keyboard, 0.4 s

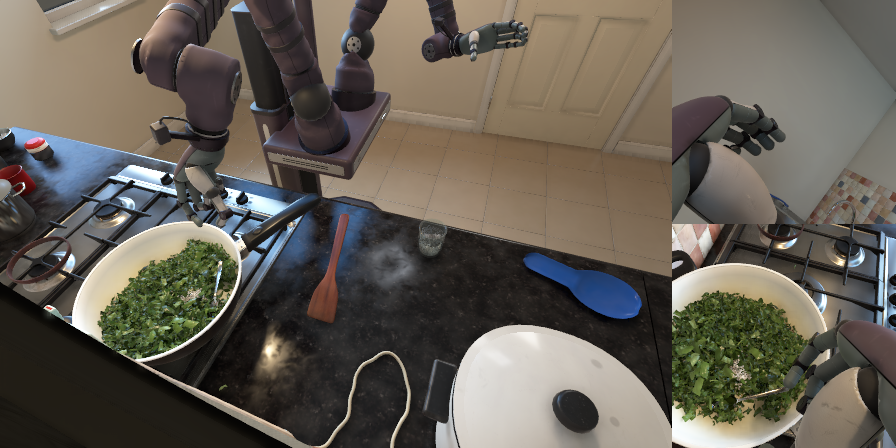R -258 448 421, 15 86 -49, -81 39 45, 34, tips 15 7 128, 15 77 130, 6 35 80, -9 33 70, -23 32 63. L 407 407 997, 9 -9 -99, -90 41 -12, 114, tips 15 24 137, 21 -109 141, 4 -109 141, -13 -110 136, -28 -111 118. Camera 1587, -5 74 67, 100 7 0

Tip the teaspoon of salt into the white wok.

R> a17 f22 s1 i4 q12 j3 x25 thumb 1 16 -2 index 1 -14 1
